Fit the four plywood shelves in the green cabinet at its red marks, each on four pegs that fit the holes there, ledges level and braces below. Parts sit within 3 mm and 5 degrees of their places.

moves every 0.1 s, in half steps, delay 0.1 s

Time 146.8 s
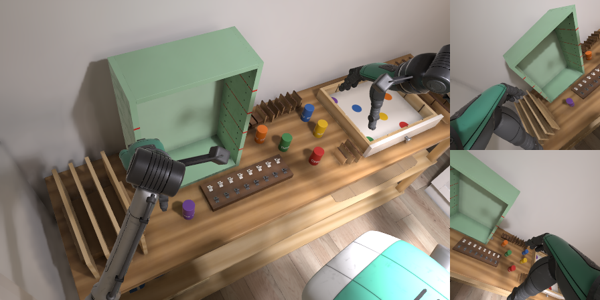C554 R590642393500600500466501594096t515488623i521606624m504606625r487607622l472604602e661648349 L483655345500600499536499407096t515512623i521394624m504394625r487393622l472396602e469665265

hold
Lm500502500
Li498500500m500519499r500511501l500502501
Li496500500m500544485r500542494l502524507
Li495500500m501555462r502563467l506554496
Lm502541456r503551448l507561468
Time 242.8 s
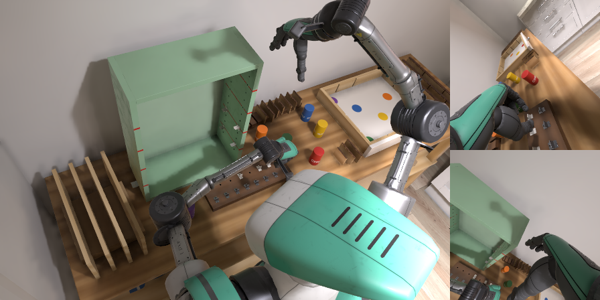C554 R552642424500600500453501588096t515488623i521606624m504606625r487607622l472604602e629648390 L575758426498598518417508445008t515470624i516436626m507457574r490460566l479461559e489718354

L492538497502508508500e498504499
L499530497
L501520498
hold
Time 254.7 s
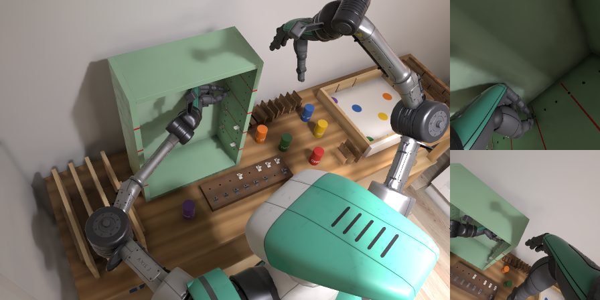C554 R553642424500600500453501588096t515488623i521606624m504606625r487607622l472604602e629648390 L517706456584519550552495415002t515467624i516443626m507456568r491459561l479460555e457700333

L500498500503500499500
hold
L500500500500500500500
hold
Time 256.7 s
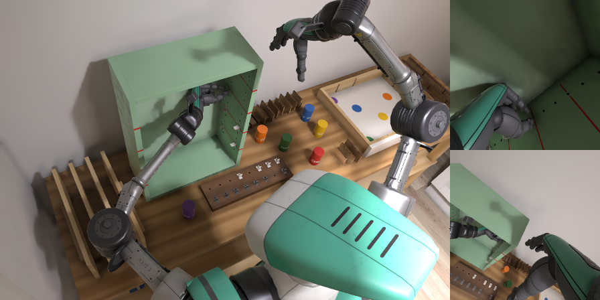C554 R552642424500600500453501588096t515488623i521606624m504606625r487607622l472604602e629648390 L518706457584517551552496415002t515467624i516443626m507456568r491459561l479460555e458703334

hold
L504500501498500499500
L508498503
L508498506
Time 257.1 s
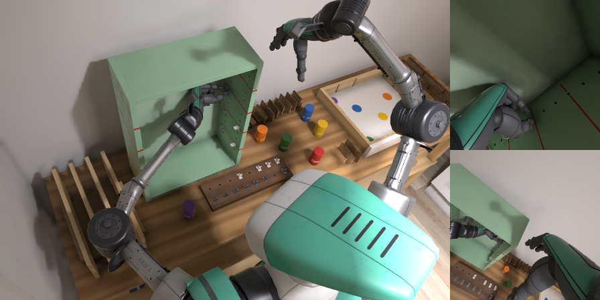C554 R552642424500600500453501588096t515488623i521606624m504606625r487607622l472604602e629648390 L519706457584517551552495415002t515467624i516443626m507456568r491459561l479460555e458703334

L507498504t501495499i500504499
hold
L502500501
hold
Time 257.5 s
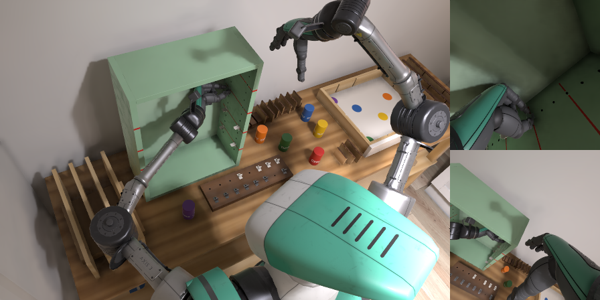C554 R553642424500600500453501588096t515488623i521606624m504606625r487607622l472604602e629648390 L520706458584517551552495415002t516466624i516443626m507456568r491459561l479460555e459703335

hold
Lt501497499i501503499
Lt500499500i500501500
Lt500501500i500499500
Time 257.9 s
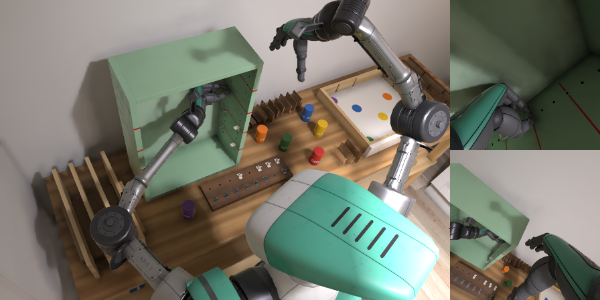C554 R552642424500600500453501588096t515488623i521606624m504606625r487607622l472604602e629648390 L520706458584517551552495415002t516467624i516443626m507456568r491459561l479460555e459703335

Lt500501500i500499500
Lt500502500i500498500
Lt500502500i499497500
Lt500505500i499493500m500500501r500500501l500500501
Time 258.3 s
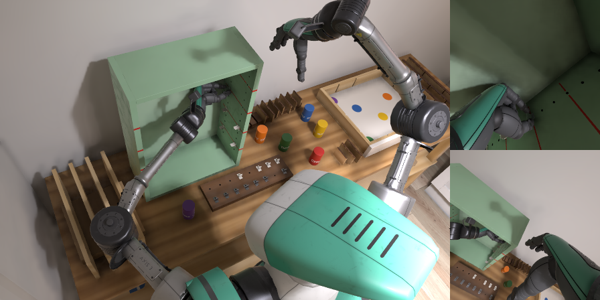C554 R552642424500600500453501588096t515488623i521606624m504606625r487607622l472604602e629648390 L520706458584517551552495415005t516469625i516441626m507456568r491459561l479460555e459703335

L501498498t500503500i499494499m500501503r500500502l500500502
Lt500501500i500496499m500501504
Lt500499500r499500502l500500502
L498500499m499500502r499500502
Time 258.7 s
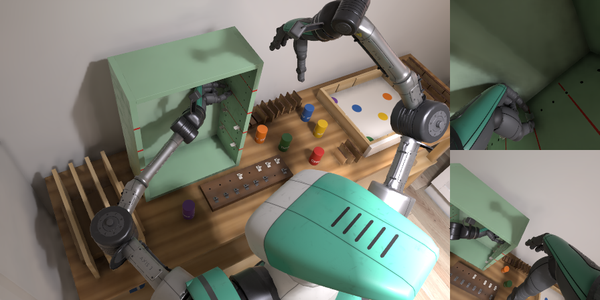C554 R552642424500600500453501588096t515488623i521606624m504606625r487607622l472604602e629648390 L520706458584517551552495415010t516472625i515436625m507457571r491459563l478460557e459703335

L492500497i500499500m499500502
L486500493t499499500r500500502l500501501
L474500488
L469500482499500497500m500500501r500501501
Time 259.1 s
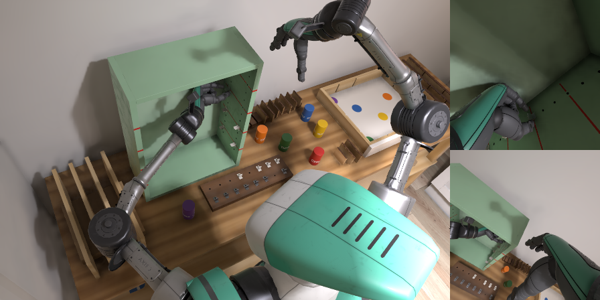C554 R553642424500600500453501588096t515488623i521606624m504606625r487607622l472604602e629648390 L518706457584517551552495415009t515471625i516436625m506457573r490459565l478460559e458703334

L464500471498500496500i499499501l501500501
L465502465496500495500
L484506466491502485500e479488467
L509514472484504473500e489494481
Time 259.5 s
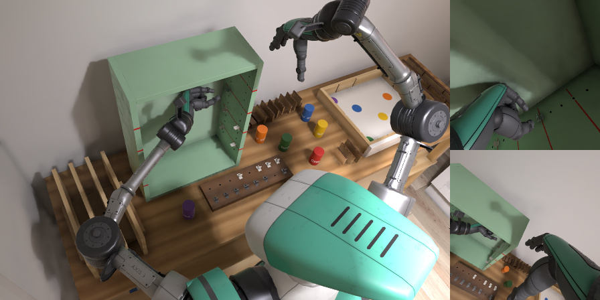C554 R552642424500600500453501588096t515488623i521606624m504606625r487607622l472604602e629648390 L511707451585515551552491415009t515470625i515435626m506457574r490460566l479461560e453701328

L519516479483504467500e493500488
L519520482482504466500i500501499
L514522486482504466500
L510518488484502466500
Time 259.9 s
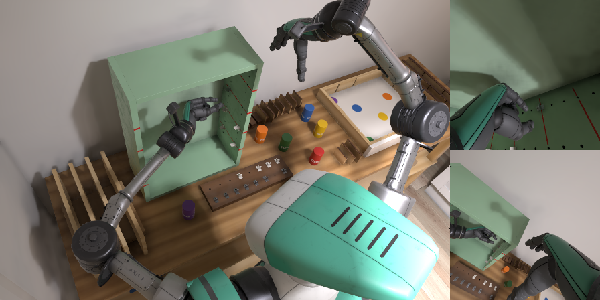C554 R553642424500600500453501588096t515488623i521606624m504606625r487607622l472604602e629648390 L514710446588500548545468417009t515470625i515436626m506457574r490460566l479461560e451700325

L509520487484500466500
L508524488484500466500
L507522490484500466500
L504524491484500466500
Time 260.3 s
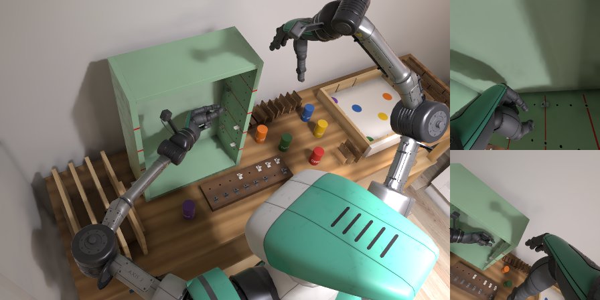C554 R552642424500600500453501588096t515488623i521606624m504606625r487607622l472604602e629648390 L516714444586483549534448422009t515470625i515436625m506457574r490460566l479461560e451703324

L501524491484498466500
L501524491484496466500e498510496
L503524492484496466500e498488499
L503524492483496467500e501482503
